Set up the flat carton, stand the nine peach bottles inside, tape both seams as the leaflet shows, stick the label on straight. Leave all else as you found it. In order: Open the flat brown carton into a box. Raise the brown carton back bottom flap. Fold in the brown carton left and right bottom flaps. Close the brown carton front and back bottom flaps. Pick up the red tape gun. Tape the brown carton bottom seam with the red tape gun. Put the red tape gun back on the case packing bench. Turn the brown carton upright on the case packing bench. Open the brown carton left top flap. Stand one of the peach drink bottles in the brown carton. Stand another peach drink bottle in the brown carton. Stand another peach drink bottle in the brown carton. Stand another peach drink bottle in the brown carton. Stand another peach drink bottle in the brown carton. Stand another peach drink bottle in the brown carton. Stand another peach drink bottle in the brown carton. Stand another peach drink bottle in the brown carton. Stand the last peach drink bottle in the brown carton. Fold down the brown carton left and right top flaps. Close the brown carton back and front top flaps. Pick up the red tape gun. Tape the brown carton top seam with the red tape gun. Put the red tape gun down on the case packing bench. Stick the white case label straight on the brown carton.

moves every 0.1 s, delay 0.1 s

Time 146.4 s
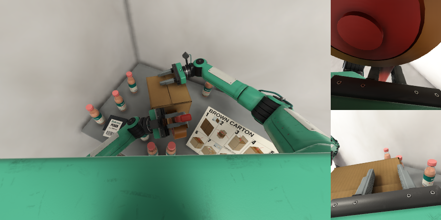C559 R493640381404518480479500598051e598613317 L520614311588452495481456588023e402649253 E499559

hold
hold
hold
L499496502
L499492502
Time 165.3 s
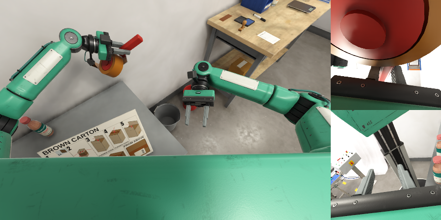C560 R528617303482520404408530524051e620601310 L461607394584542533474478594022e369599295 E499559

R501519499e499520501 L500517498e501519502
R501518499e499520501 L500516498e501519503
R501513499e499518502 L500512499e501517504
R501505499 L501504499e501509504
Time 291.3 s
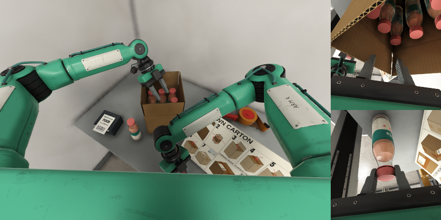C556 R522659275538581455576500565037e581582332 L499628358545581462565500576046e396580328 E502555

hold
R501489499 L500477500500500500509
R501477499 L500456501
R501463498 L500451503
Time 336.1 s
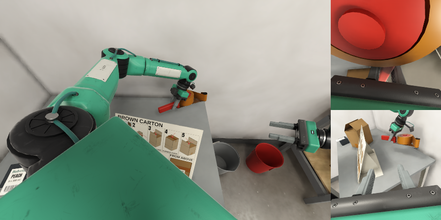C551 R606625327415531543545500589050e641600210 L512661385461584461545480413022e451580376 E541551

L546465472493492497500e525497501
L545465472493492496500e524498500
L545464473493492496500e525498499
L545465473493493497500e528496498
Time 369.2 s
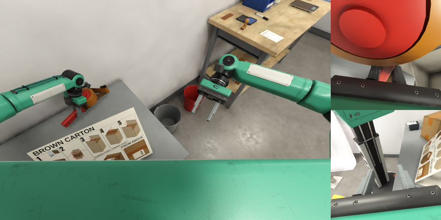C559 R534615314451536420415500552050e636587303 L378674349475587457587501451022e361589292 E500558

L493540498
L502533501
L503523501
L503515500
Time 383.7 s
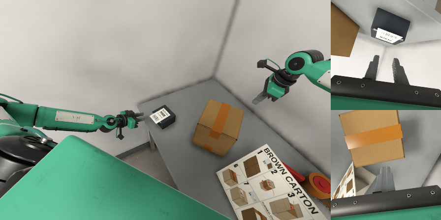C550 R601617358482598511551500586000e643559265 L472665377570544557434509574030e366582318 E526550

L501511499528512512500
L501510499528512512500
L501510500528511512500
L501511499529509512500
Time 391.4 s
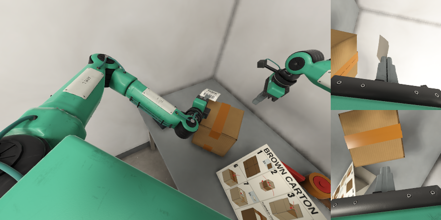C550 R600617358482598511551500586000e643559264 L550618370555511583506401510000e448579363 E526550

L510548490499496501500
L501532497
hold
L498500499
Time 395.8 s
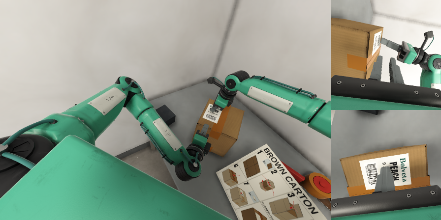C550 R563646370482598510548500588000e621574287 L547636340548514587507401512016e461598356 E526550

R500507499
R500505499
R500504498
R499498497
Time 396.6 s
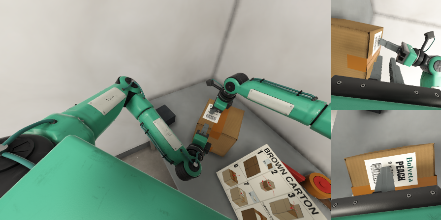C550 R561646366482598510548500588000e623573285 L547636340548515587507401513016e461598356 E526550

R495510490
R498511497
R499507499
Re498502501
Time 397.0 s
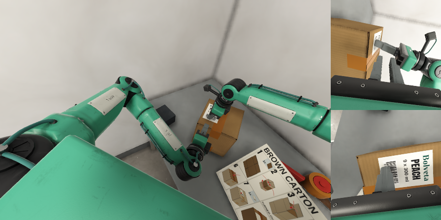C550 R558648361482598510548500588000e625575284 L547636340548514587507401512016e461598356 E526550

R500504499
R500496499
R500488499
R499487500
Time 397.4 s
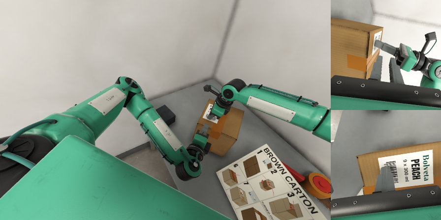C550 R558648361482598509548500588000e625575284 L547636340548514587507401512016e462598356 E526550

hold
hold
hold
hold
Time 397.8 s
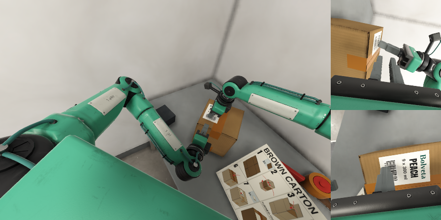C550 R558645361482598510548500588000e625573284 L547636340548514587507401512016e461598356 E526550

hold
hold
R499499499 L500500498
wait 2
L500499499
hold
R500489500500500500540 L500499499500500500540
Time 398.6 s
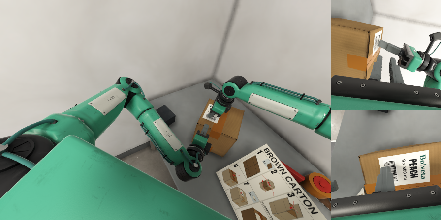C550 R558645361482598510548500588000e625573284 L547636339548514587507401512016e462598356 E526550

R501470502500500500540e501483502 L500499499500500500540
R509458498501500500540e509477495 L499499499500500500531
R522460488500500500537e519481484
R535468480e527484474
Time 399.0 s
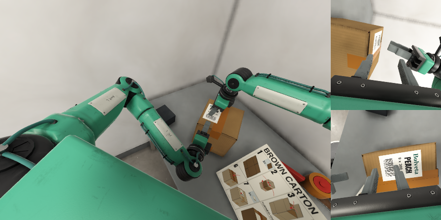C550 R560635361482598510548500588042e627567283 L547636339548515587507401513059e462598355 E526550

R542477476e529489469
R534485481e521494476
R515493490 L500499499
hold
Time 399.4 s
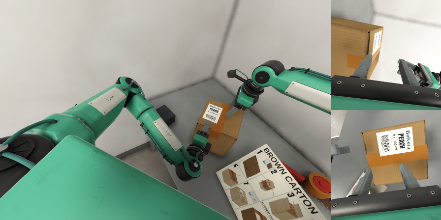C550 R574624353482598510548500588060e638561271 L547636340548515587507401513060e461598356 E526550

L498499500500500499500
hold
R500500499
R512500507 L493490505
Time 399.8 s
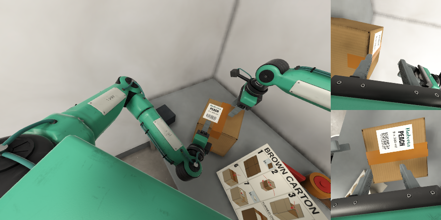C550 R576623352482598509548501588060e639560270 L547635339548514587507401513060e462598356 E526550

R531500521 L479474515
R543500531 L469463522
R547500533e493502509 L466459524e456460513
R547500533e489501513 L475468518
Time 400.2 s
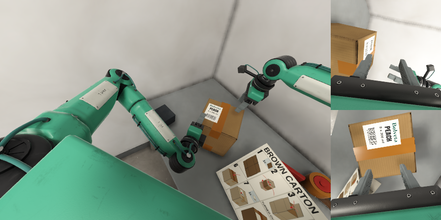C550 R588623360481598509548501588060e638562271 L539626345548515587507401513060e451589360 E526550

R549500533501500499500e485503518 L488485507
R549501532e481505521
R550500533e475504525
R537500525
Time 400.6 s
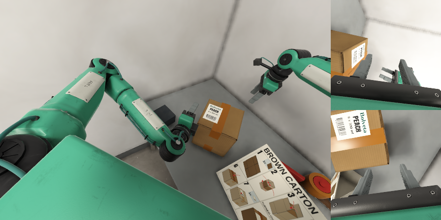C550 R609624375481598509548501588060e633563278 L533619350548515587507401513060e443582362 E526550

R516499511 L499499499
hold
hold
hold
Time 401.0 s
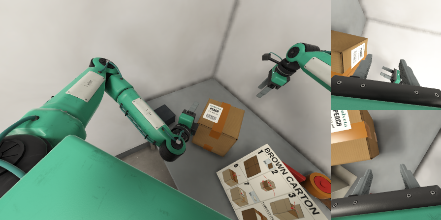C550 R619624382481598509548501588060e627563282 L533618350548515587507401513060e443581362 E526550

hold
hold
R499499500 L499500500
hold
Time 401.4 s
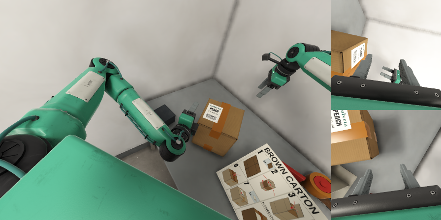C550 R619624382482598510548500588060e627563283 L533618350548515587507401513060e442581362 E526550

R499499499
L500499499
hold
R500499499500500500540 L500499499500500500540
R500499498500500500540 L500499499500500500540
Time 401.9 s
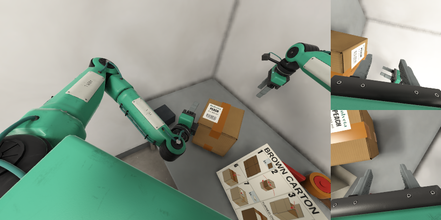C550 R619624382482598510548500588060e627563283 L533618350548515587507401513060e442581362 E526550

R499499498500500500537 L499499499501500500540
L499499499501500500521
hold
hold
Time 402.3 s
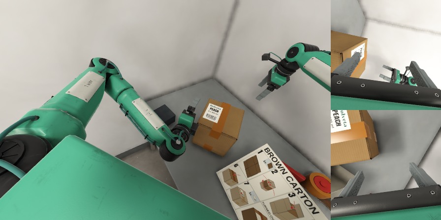C550 R619624382482598510548500588100e627563283 L533618350548514587507401512109e442581362 E526550

hold
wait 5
R499498497 L499499498
hold
hold
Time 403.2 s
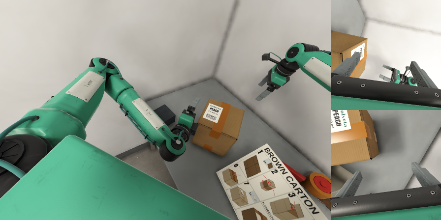C550 R619624382482598510548500588110e627563283 L533618350548514587507401512110e442581362 E526550

hold
hold
hold
hold
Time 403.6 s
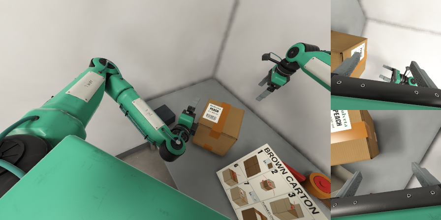C550 R619624382482598510548500588110e627563283 L533618350548514587507401512110e442581362 E526550

hold
hold
hold
hold
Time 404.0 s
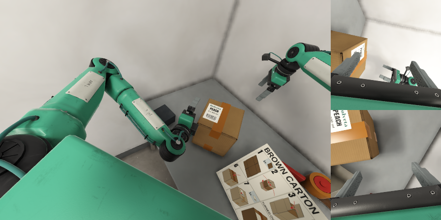C550 R619624382482598510548500588110e627563283 L533618350548514587507401512110e442581362 E526550

done
